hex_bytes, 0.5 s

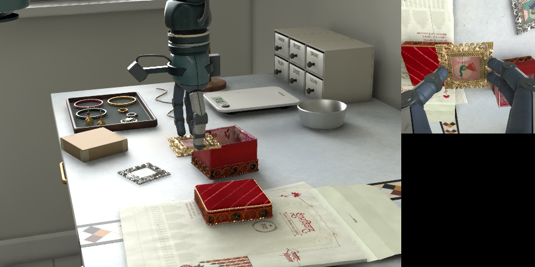R -21 313 913, 0 100 1, -28 -1 96, 46, tips 0 -31 122, 10 29 123, -10 29 123. Camera 416, -1 33 95, 100 3 0

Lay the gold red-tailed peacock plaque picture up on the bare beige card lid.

A4AD1A7F47F5807634B4B800800800800800800800800800
